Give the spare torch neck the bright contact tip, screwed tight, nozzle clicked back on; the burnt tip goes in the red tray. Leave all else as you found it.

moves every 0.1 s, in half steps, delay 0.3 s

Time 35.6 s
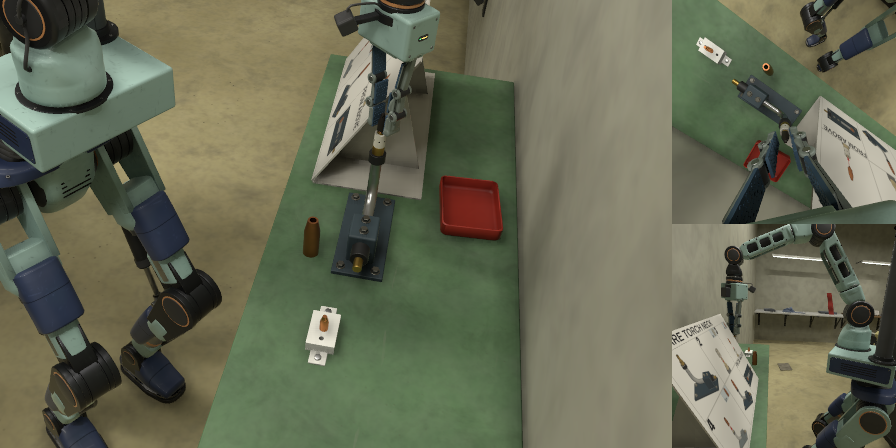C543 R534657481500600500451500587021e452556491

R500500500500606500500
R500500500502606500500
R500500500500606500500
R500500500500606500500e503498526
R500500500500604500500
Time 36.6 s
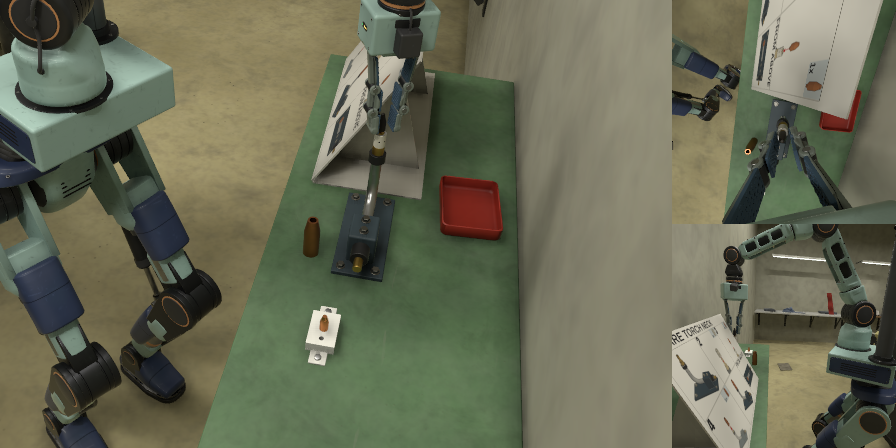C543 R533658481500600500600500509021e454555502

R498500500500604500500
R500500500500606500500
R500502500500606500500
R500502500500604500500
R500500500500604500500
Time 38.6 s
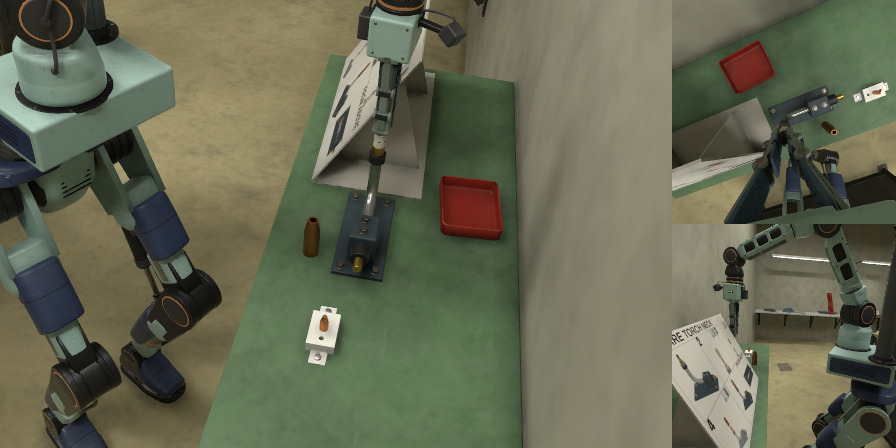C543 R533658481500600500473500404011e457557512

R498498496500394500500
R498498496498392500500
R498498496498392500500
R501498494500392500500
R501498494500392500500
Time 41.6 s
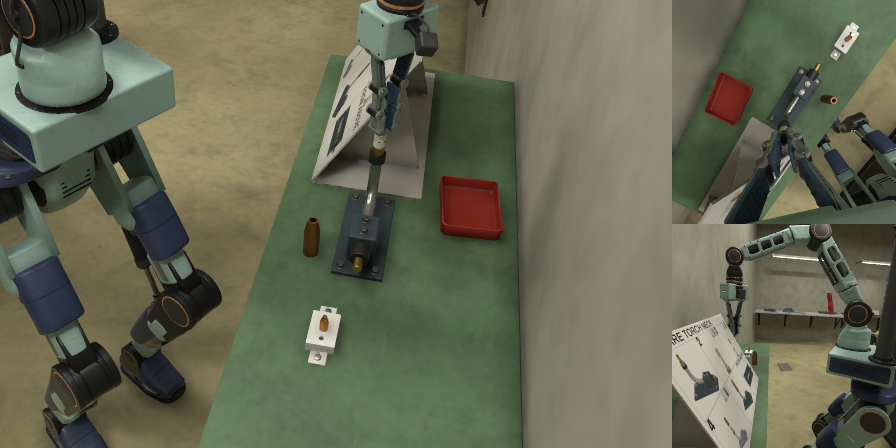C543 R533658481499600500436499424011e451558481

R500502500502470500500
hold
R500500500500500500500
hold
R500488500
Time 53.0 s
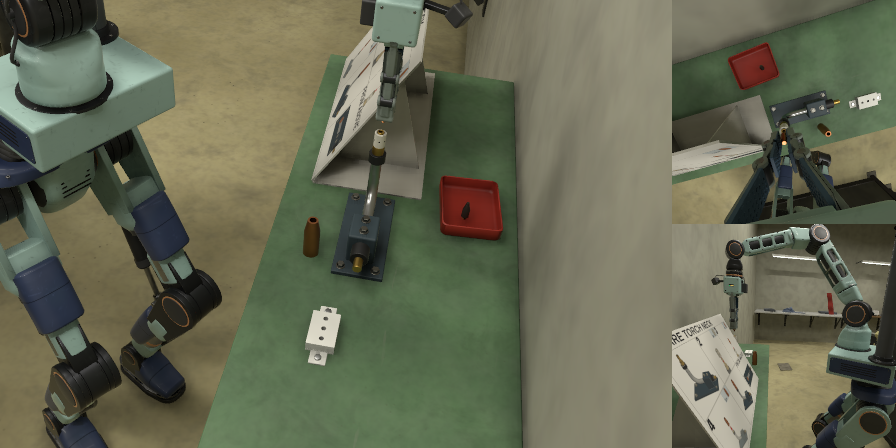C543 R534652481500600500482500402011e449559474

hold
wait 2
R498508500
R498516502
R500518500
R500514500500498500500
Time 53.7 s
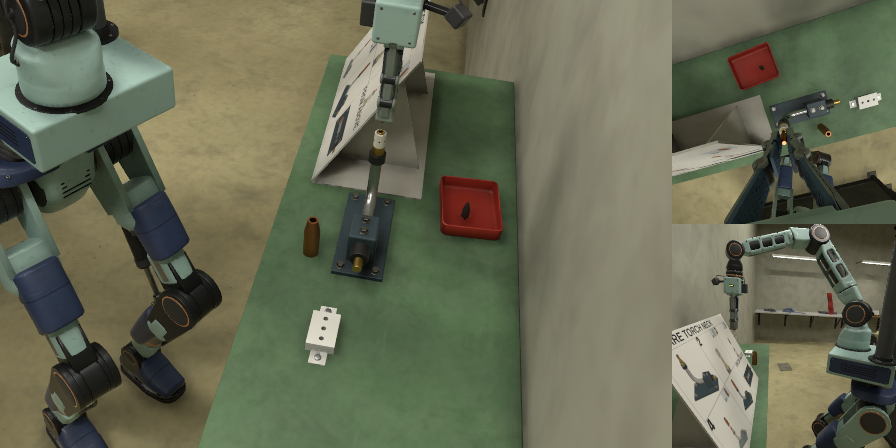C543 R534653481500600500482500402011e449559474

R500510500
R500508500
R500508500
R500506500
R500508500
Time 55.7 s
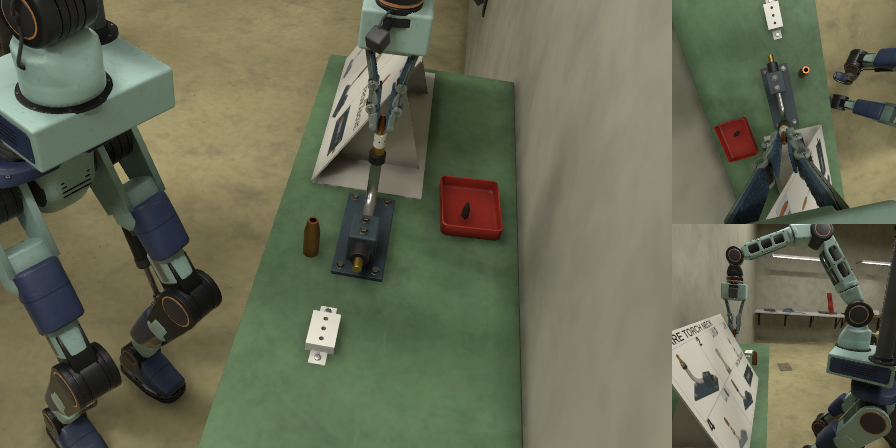C543 R533657481500600500405500532011e451557485

R504504498500606498500
R506504499500608500500
R506504499500608500500
R506504499500606498500
R506504497500606498500
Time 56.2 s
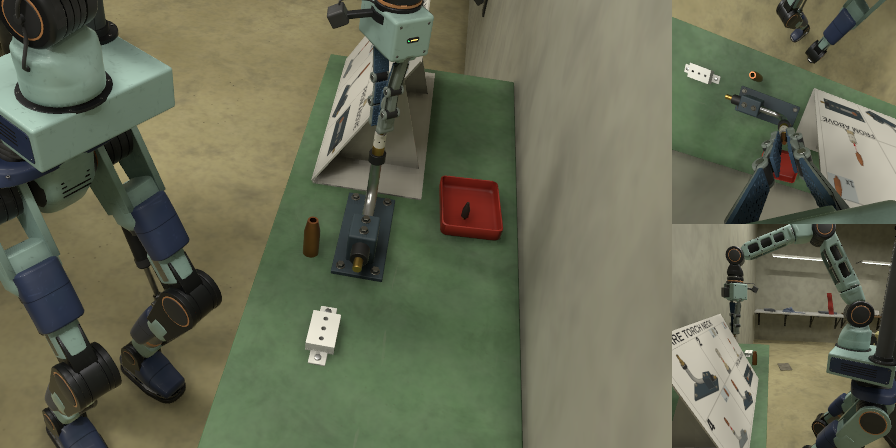C543 R533658481499600500475500597011e452556490

R506502497500608500500
R506502497500608500500
R505502494500608498500
R505502494498608498500
R505502494498608500500
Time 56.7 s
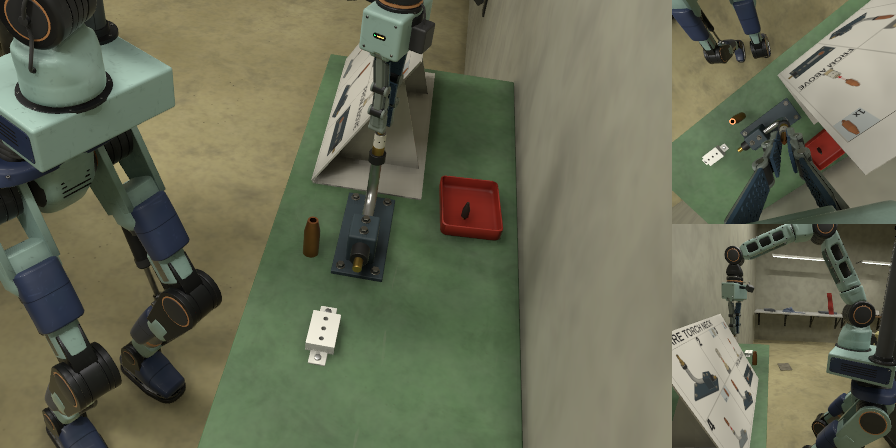C543 R533658482499600501567500574011e453555495

R505502494498606500500
R503502494498608498500
R503500494500608498500
R503500494500608500500
R501500494498608500500
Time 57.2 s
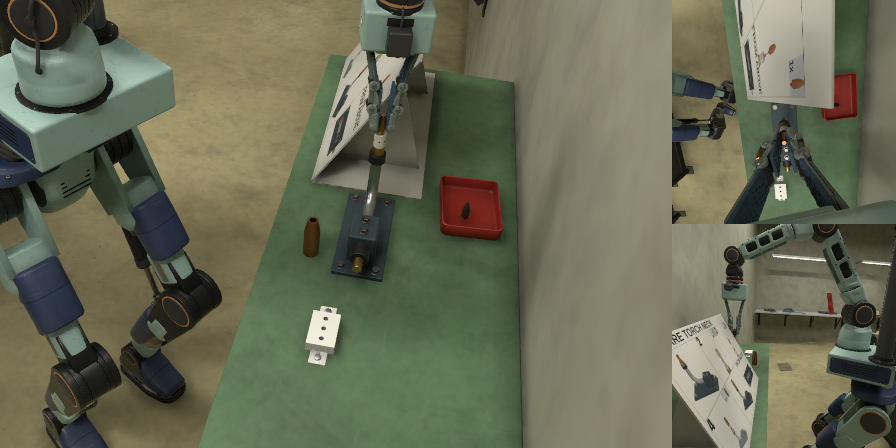C543 R533658482500600500599500483011e453555500

R501498494498606500500
R501498494500606500500
R501496494500604500500
R500496496500590502500
R500494496500576502500
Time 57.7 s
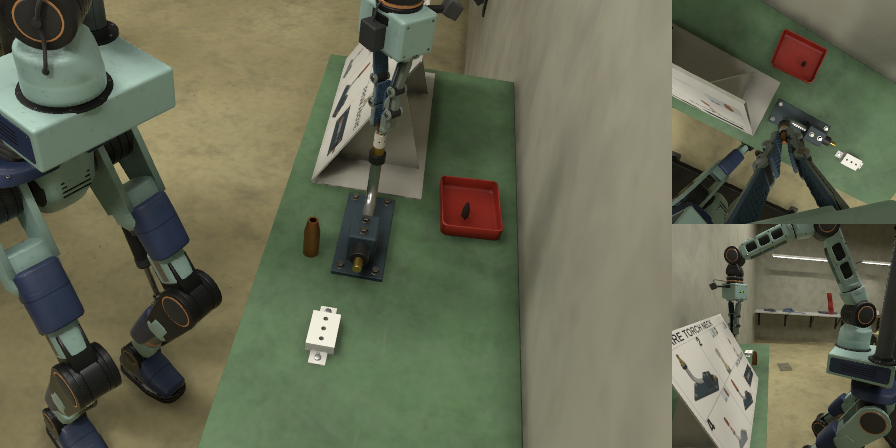C543 R533658481500600500539500408011e454556505

R498494496500568500500e507504527
R498494496500544500500
hold
R500494498498504500500
hold
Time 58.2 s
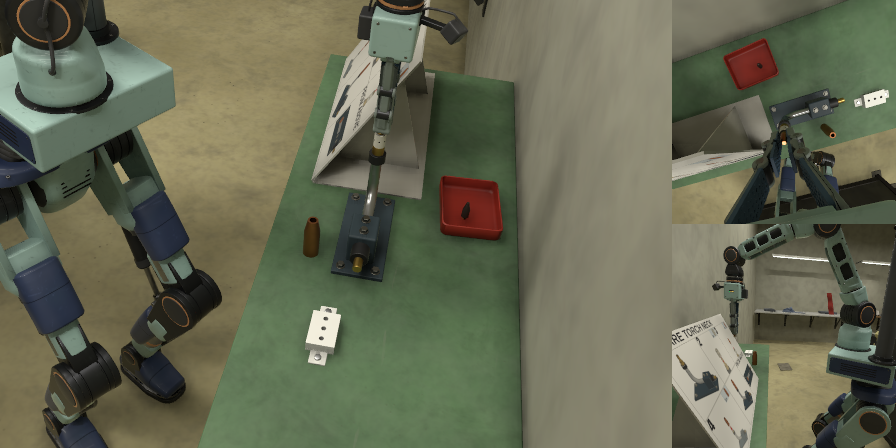C543 R533658481500600500474500403011e456557510

hold
R498494496500500500514
R498494496500500500510
hold
R500500502
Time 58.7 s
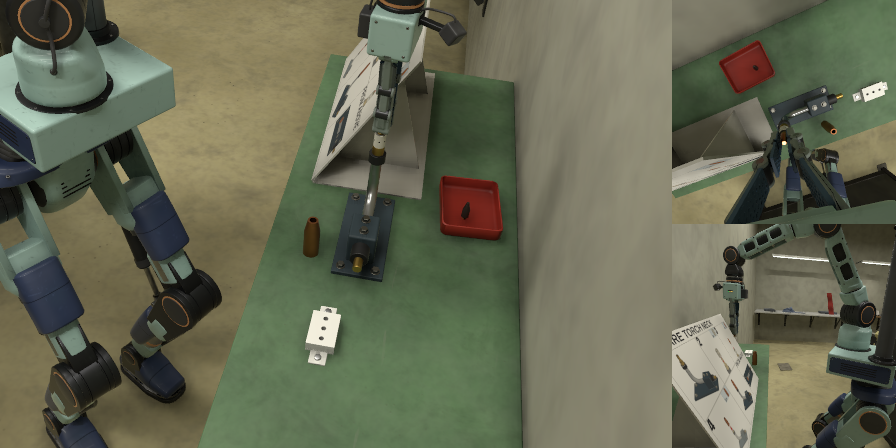C543 R533658481500600500473500404012e456557511

R502502502500496500500
R500502502500464500500
R500500500500422500500
R500500500500400500500
R500500500500394498500
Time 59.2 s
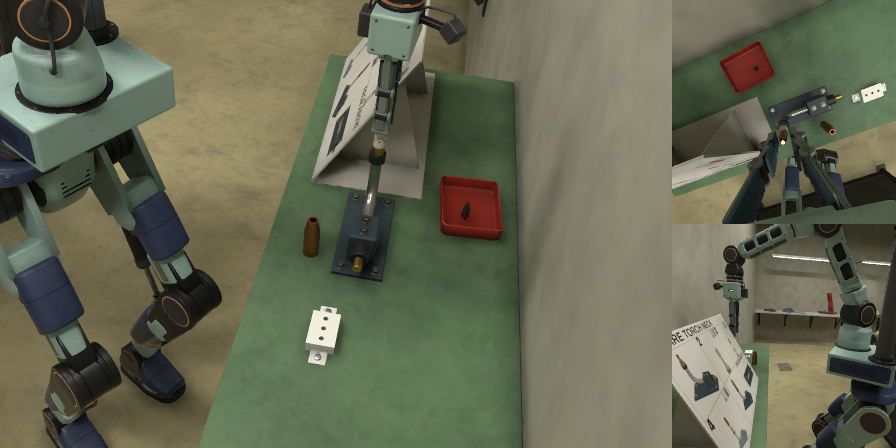C543 R533657481500600500484500401022e456557510

R500500500500396498500
R500500500498394500500
R502502500498394500500
R502502500500394500500
R500500500500396500500
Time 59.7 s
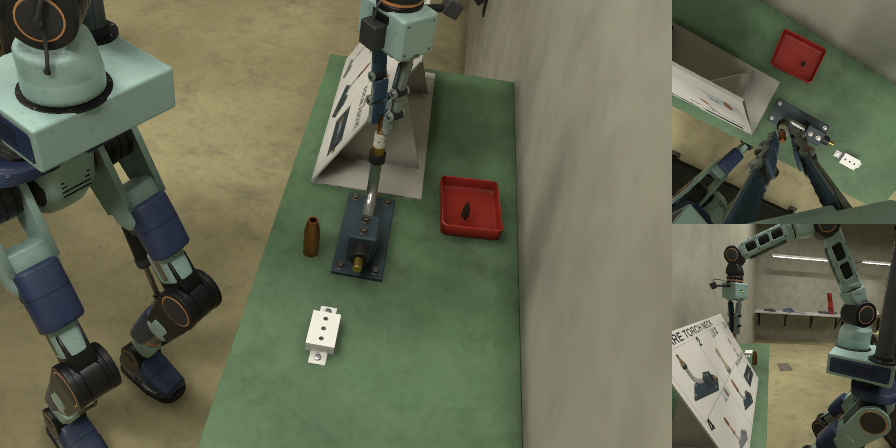C543 R533657481500600500572500431022e454555505

R500500500500394500500
R500500500500394500500
R500500500500394500500
R500500500500394500500
R500500500500394500500
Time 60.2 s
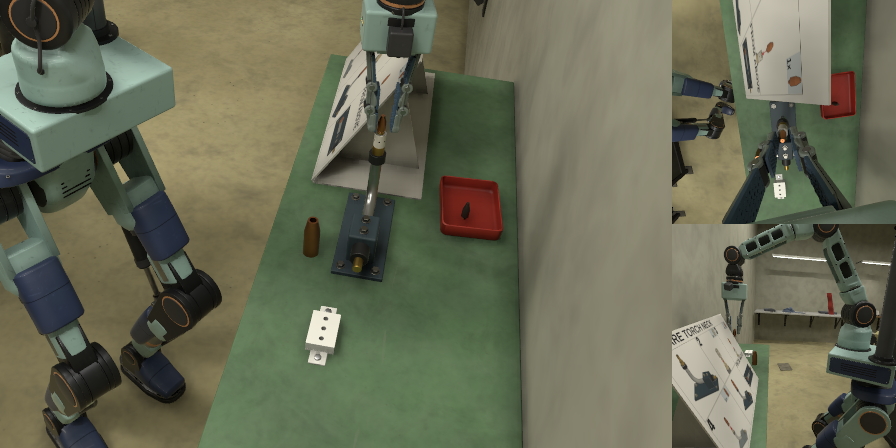C543 R533657481500600500597500523022e453555500

R500502500500396500500
R500502502500394500500
R500502500498394500500
R500500500498394500500
R500500500500394500500
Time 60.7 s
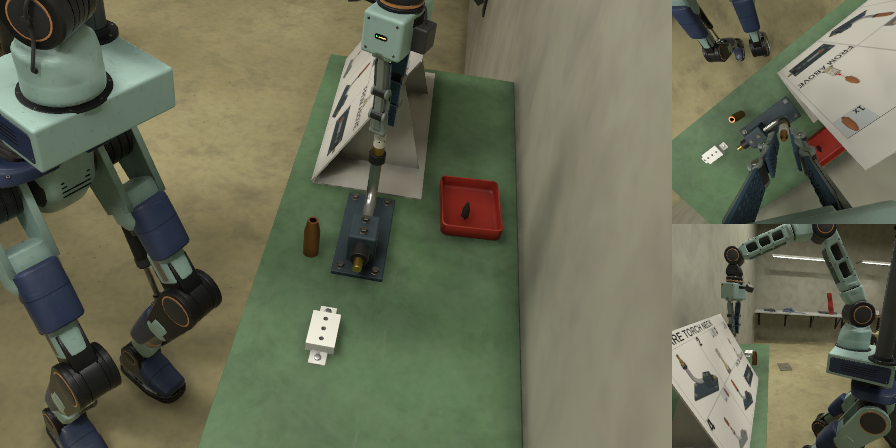C543 R533658481500600500533500594021e452555495

R500500500500396500500
R500502500500396500500
R500502500500394500500
R500502500500394500500
R500500500500396500500
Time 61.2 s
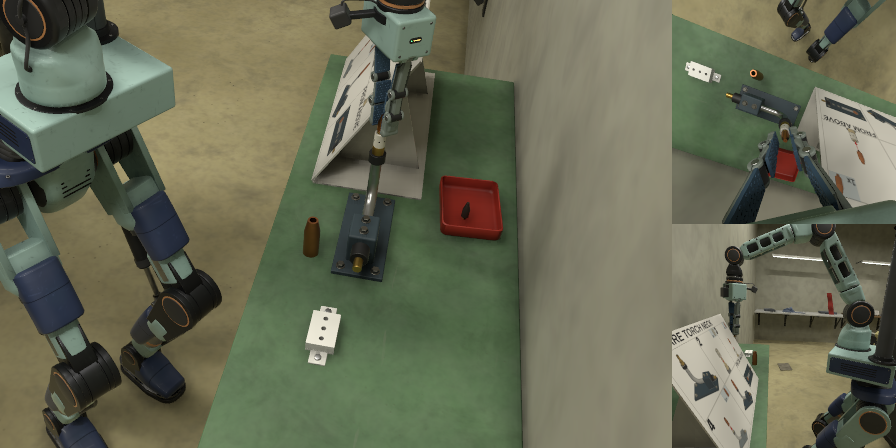C543 R533658481500600500439500579022e451556490

R500500500498394500500
R500500500498394500500e499502488
R500502500500394500500
R500502500500396500500
R500502500500396500500
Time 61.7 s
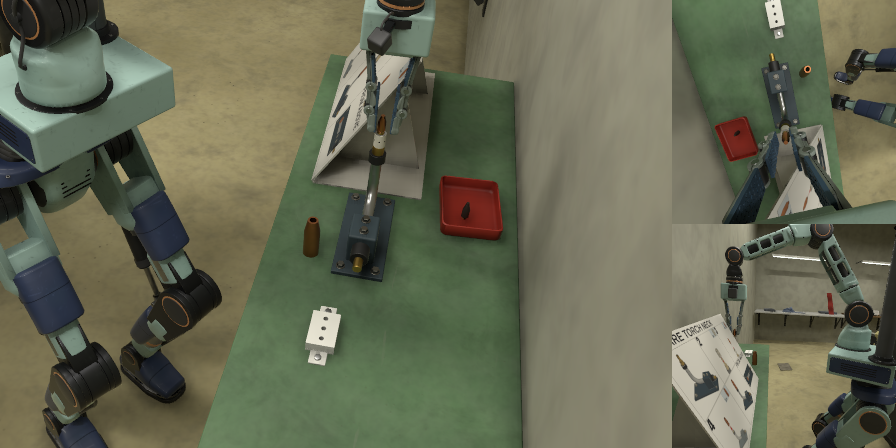C543 R533658481500600500400500491021e451557485

R500500500500396500500
R500500500500394500500
R500500500500396500500
R502502500500430500500
R502500500500472500500
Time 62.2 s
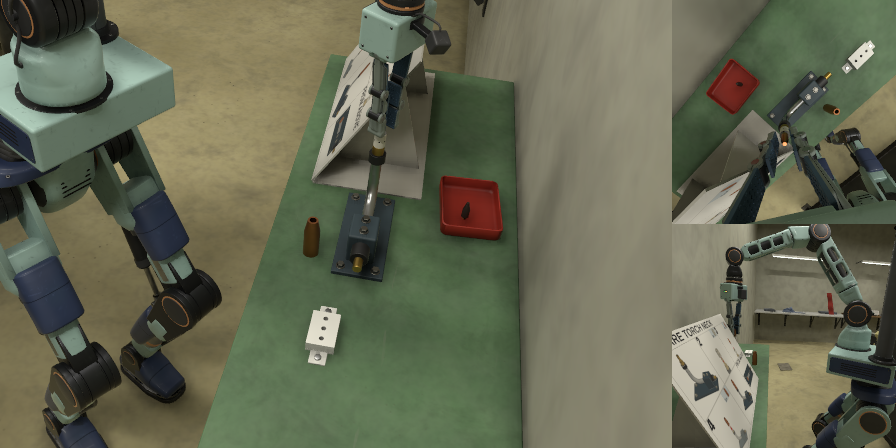C543 R534658481500600500453500412022e450558478

hold
hold
R500500500500502500479
hold
hold
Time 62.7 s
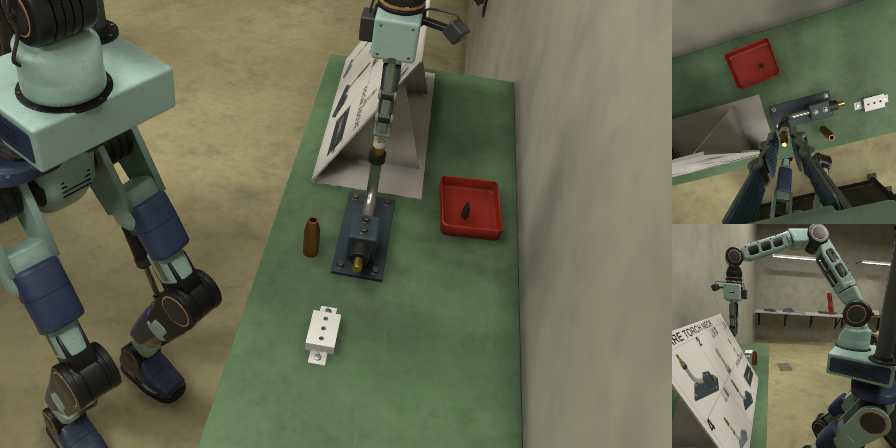C543 R534658481500600500484500401022e451559476

hold
hold
hold
R498500498500502500500
R498500498500536500500
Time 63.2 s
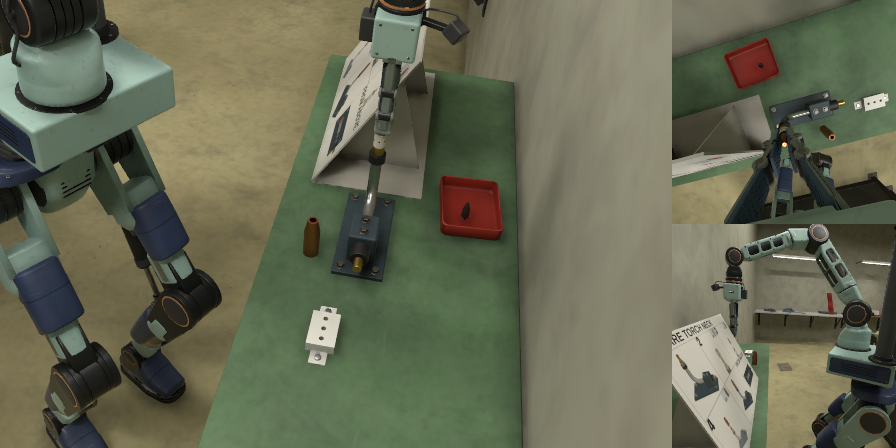C543 R534658481500600500483500401011e451559476

R500500498500578500500
R500500500500602500500
R500500500500606500500
R500500502500604500500
R502500502500604500500
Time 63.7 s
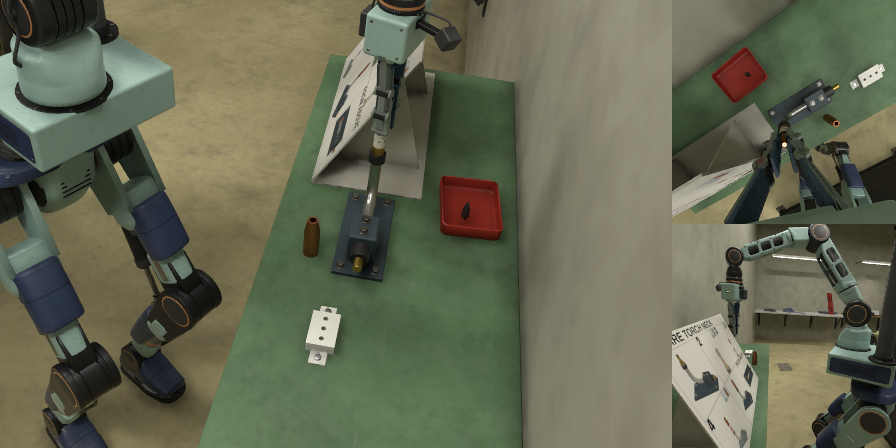C543 R534658481500600500439500421011e451558479

R502500502500604500500
R504500502500606500500
R504500502500604498500
R506500503500606498500
R508500503500606498500
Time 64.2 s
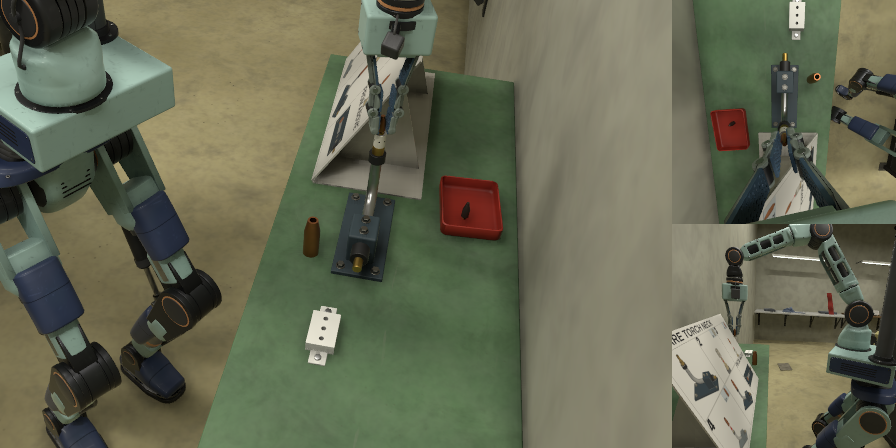C543 R533658481499600500400499508011e451557486

R508500503500606498500
R510500503500604498500
R510500501500604498500
R510500501500606498500
R510500499500608496500
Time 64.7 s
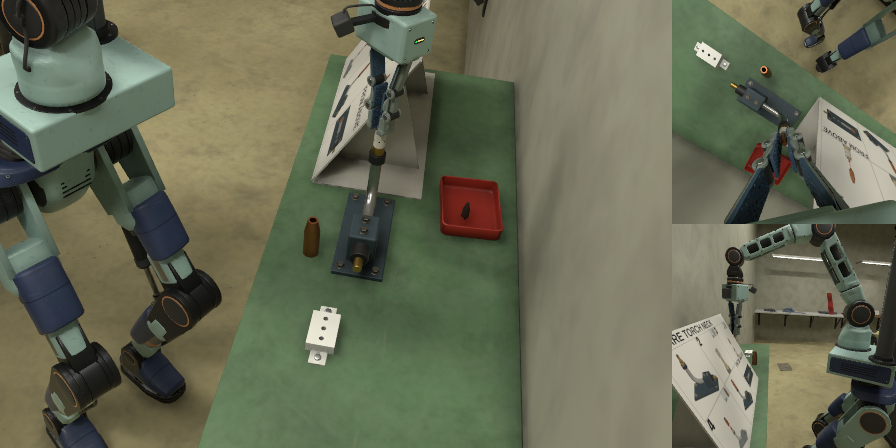C543 R532658481499600500453500588011e452556491

R510500497500606496500
R512500497500604498500
R511500495498606498500
R511500495498608498500
R511500493498606496500
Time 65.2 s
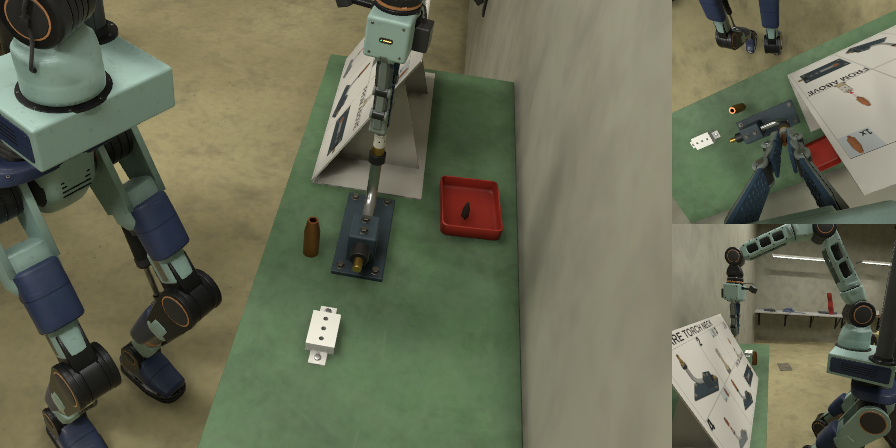C543 R532658482498600501548500588011e453555496

R509500493498604498500
R509500493498606498500
R507500493498608498500
R505500490498606498500
R505500492498606500500
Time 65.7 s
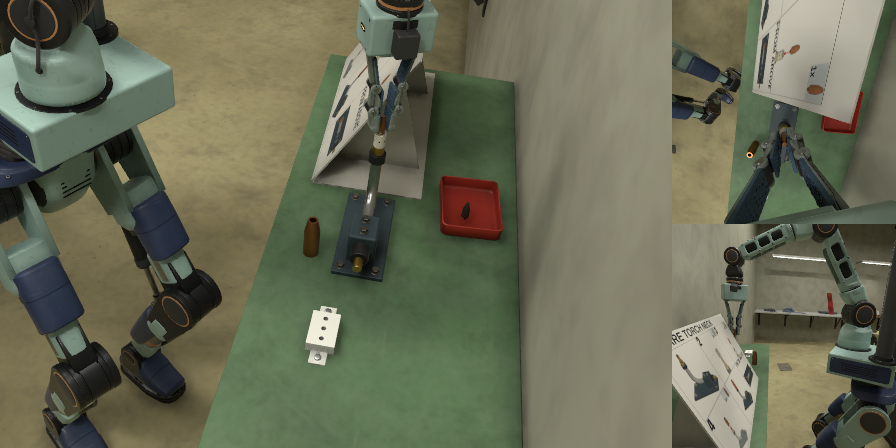C543 R533658482499600501600501506011e454556501

R503500492498606500500
R503500492498606500500
R501500492498606502500
R501500494500606502500e509506527
R501500494500606500500
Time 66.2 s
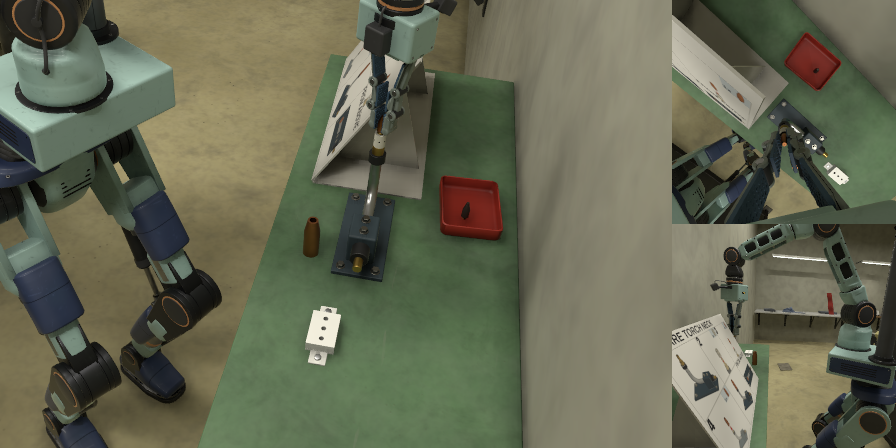C543 R533658482500600501559501420011e455556506

R500500496498602500500
R500500496500570502500
R500500498500528500500
hold
hold
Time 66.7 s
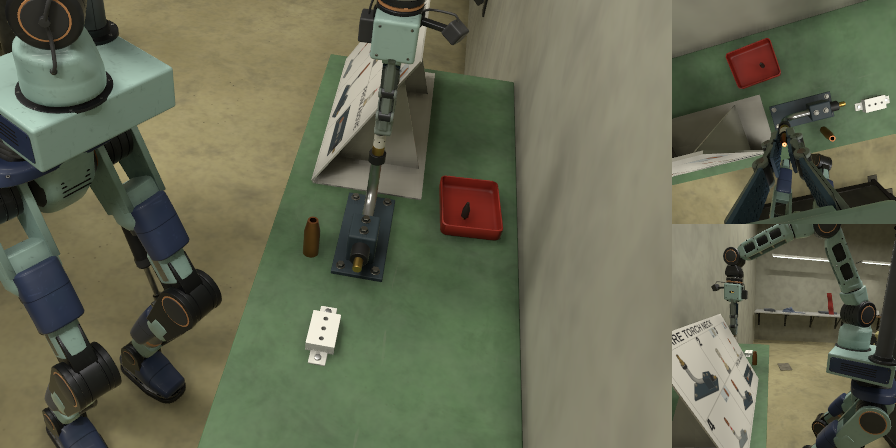C543 R534658481500600500475500403011e457557512

R500500498500498500514
R500500498500500500510
hold
hold
R500500502500482500500
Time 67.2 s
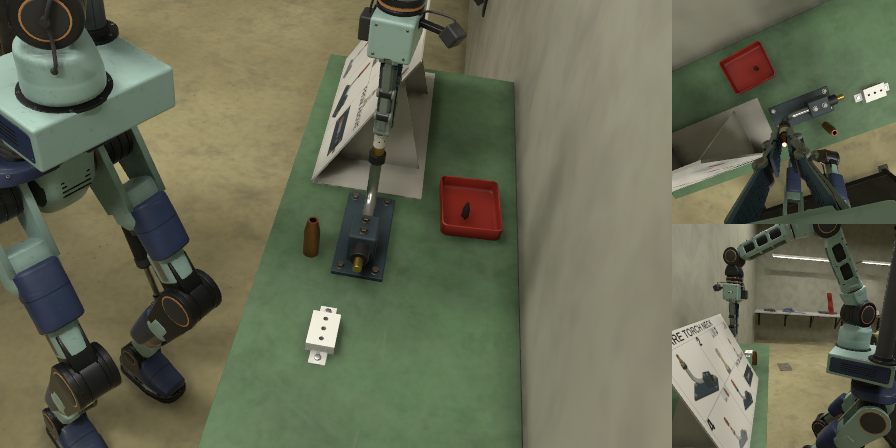C543 R534658481500600500472500404019e457557512

R500500502498442500500
R500500500498408500500
R498500500500396500500
R500500500500394500500
R500500500500396500500
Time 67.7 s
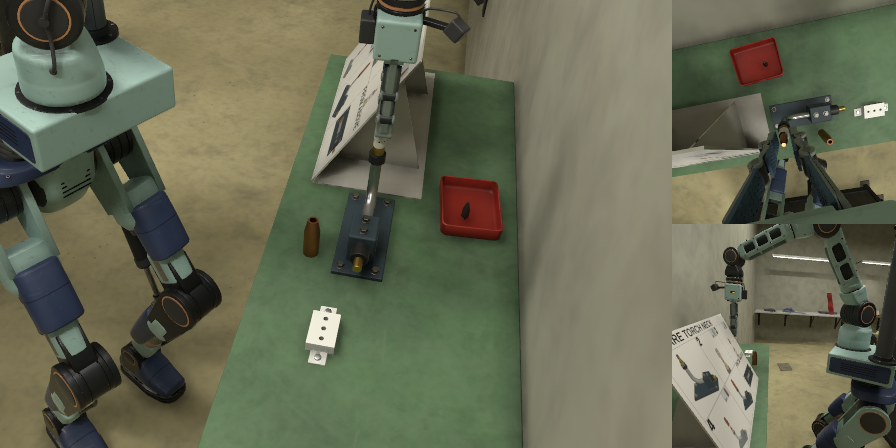C543 R534658481500600500511500401022e456557510

R500500500500396500500
R500500500500396500500
R500500500500394500500
R500500500500394500500
R500500500500394500500
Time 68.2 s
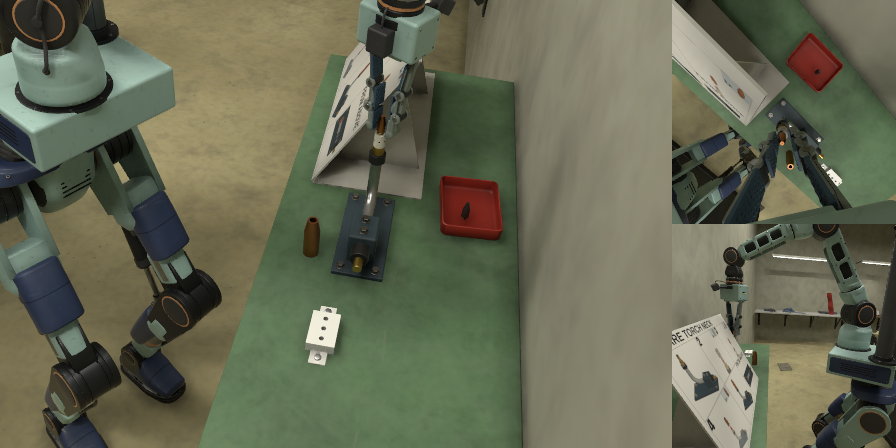C543 R534658481500600500589500455021e455556504

R500500500500396500500
R500500500500394500500
R500498500500396498500
R500498500500394498500
R500500500498394500500
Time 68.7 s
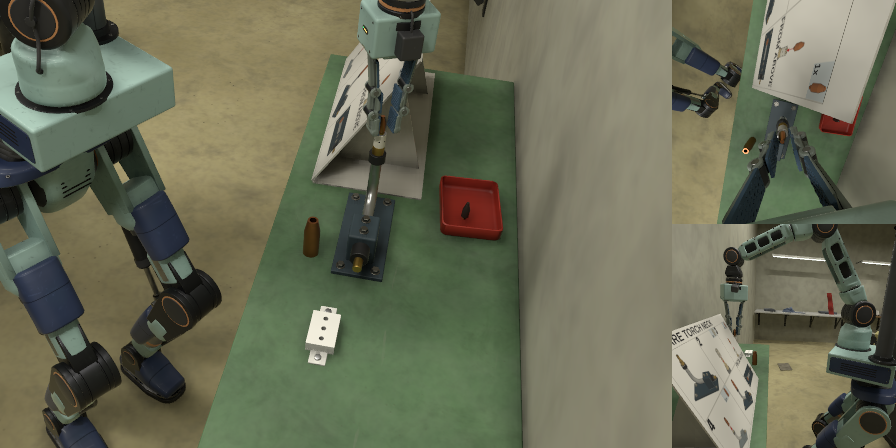C543 R534659481499600500586500551021e454556499

R500502500498394500500
R500500500500394500500
R500500500500396500500
R500500500500396500500
R500500500498394500500
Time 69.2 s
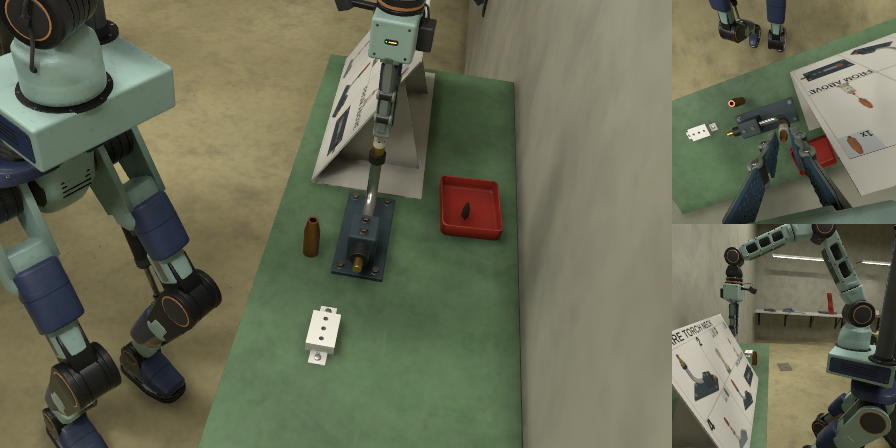C543 R534658481500600500503500600022e452555494

R500500500498394500500
R500502500500394502500
R500502500500394502500
R500500500500394500500
R500498500500396498500
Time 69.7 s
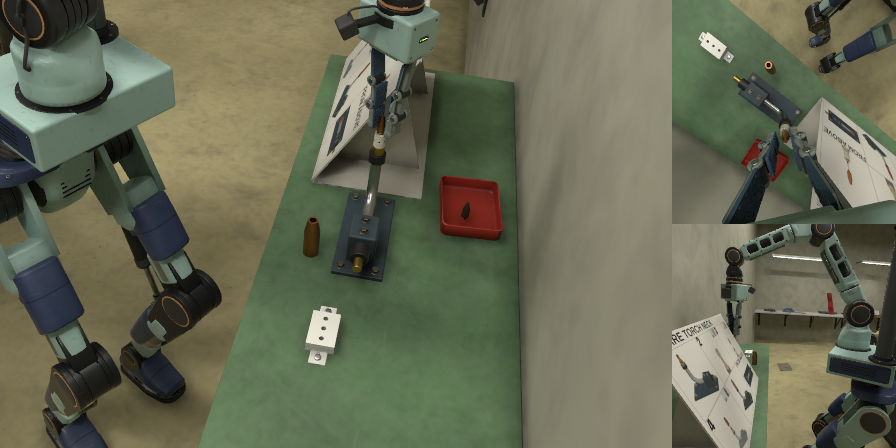C543 R534658481500600500418500557022e452556488

R500500500500396500500
R500502500500394500500
R500502500500394500500
R498500500498396500500
R500498500498396500500
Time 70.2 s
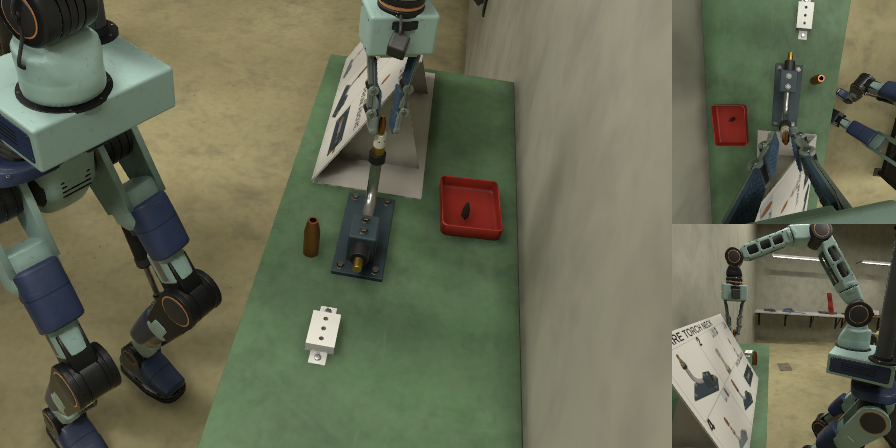C543 R534659481500600500408500462022e451557482

R500500500500394500500
R500502500502410500500
R500500500500452500500
hold
hold
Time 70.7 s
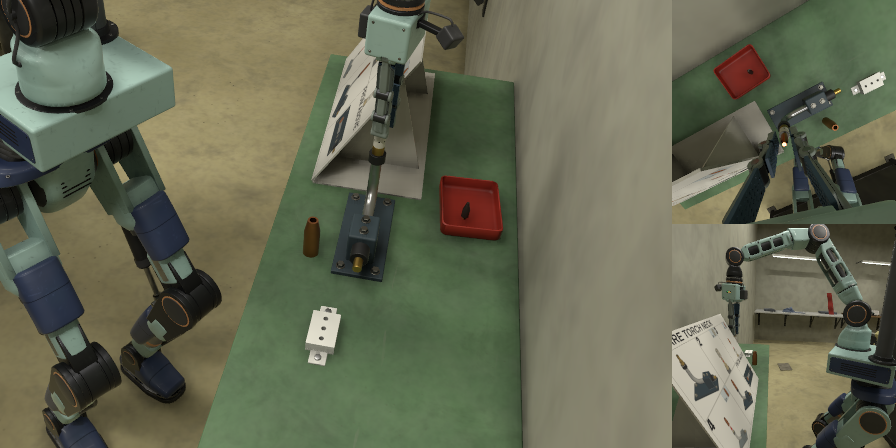C543 R534659481500600500477500403022e450559476

hold
R500500500500500500479
hold
hold
hold
hold
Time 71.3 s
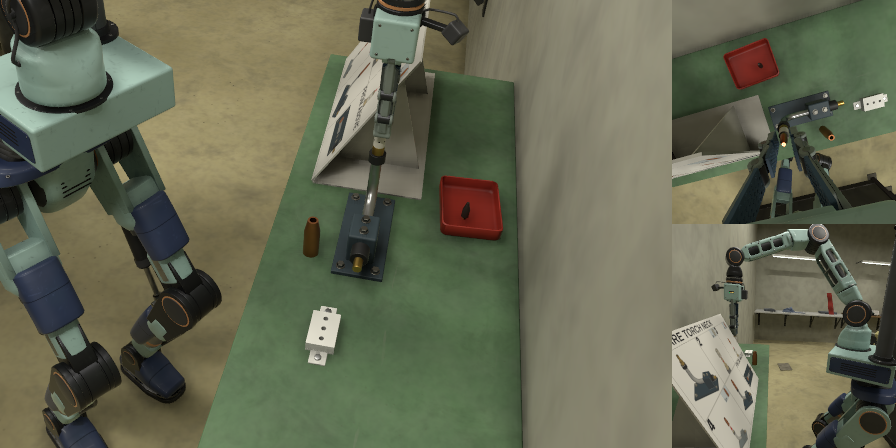C543 R534658481500600500484500401015e450559476

hold
R500500498500518500500
R500500498500558500500
R500500498500592500500
R500500500500604500500
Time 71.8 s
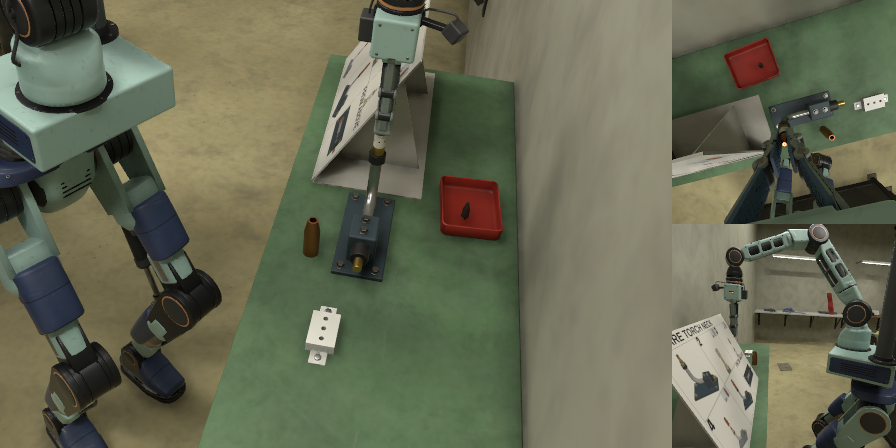C543 R534658481500600500482500402011e450559476

R500500500500604500500
R502500500502604500500
R502500502502606498500
R504500502500606498500
R504500502500606500500
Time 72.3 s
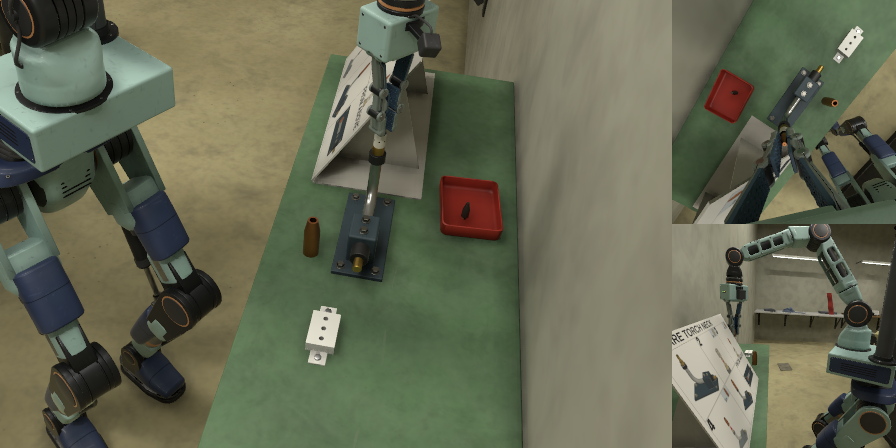C543 R533658481500600500413499450011e451557482

R506500503500606500500
R506500503500606498500
R508500503500604498500
R508500501500606498500
R510500501500606498500
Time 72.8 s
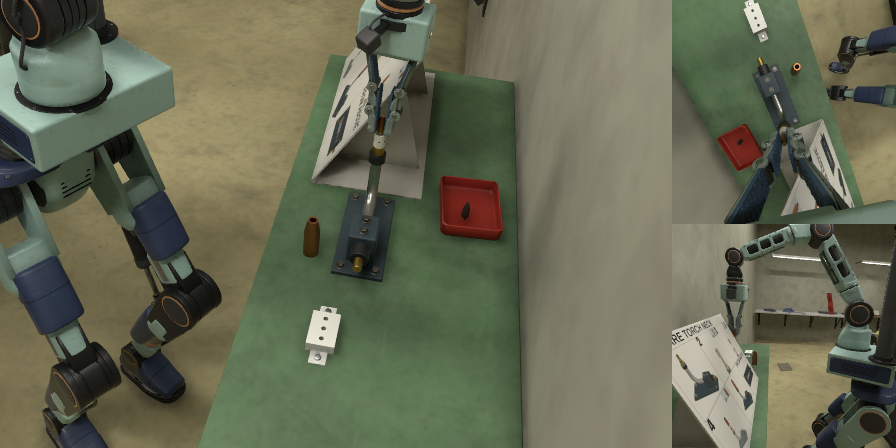C543 R533659481499600500411499547011e452556488

R510500499500604498500
R512500499500606498500
R512500497498606498500
R512500497498606498500
R511500495498606496500
